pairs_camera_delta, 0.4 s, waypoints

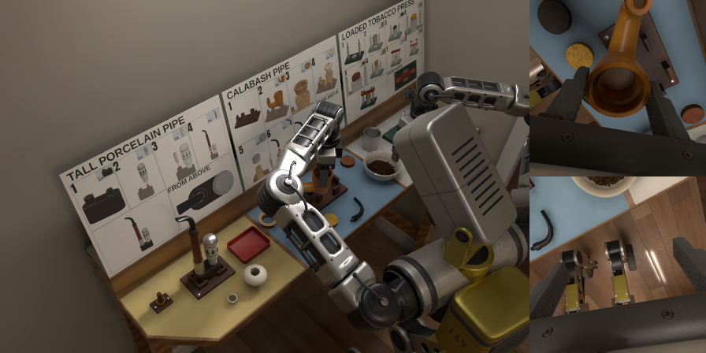R 411 -74 1388, 0 71 70, 88 -33 33, 110. L 160 -5 1389, 1 71 70, 2 -70 71, 59. Base. Camera 1109, 0 -71 -70

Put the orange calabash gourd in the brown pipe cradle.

R: position x=+0 y=+0 z=+0 rotation rx=+0.0 ry=+0.0 rz=+0.0 | L: position x=+21 y=-22 z=+36 rotation rx=+0.0 ry=-19.2 rz=-19.1 grip=-24 | base forward=+0 left=+0 turn_left=+0.0
